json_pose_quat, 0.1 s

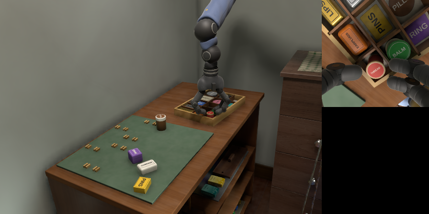R 572 -235 48, 1 0 -100, -87 -49 -1, 38, tips 0 -32 158, 15 29 160, -15 29 160. Camera 322 902 597, 36 -84 -40, -93 -36 -7
{"arm": {"position": [0.572, -0.235, 0.048], "rotation": [0.002, -0.863, 0.505, -0.003], "gripper": 0.038, "thumb": [0.000, -0.032, 0.158], "index": [0.015, 0.029, 0.160], "middle": [-0.015, 0.029, 0.160]}}

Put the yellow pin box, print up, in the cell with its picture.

{"arm": {"position": [0.572, -0.233, 0.053], "rotation": [0.002, -0.862, 0.506, -0.003], "index": [0.015, 0.030, 0.160], "middle": [-0.015, 0.030, 0.160]}}
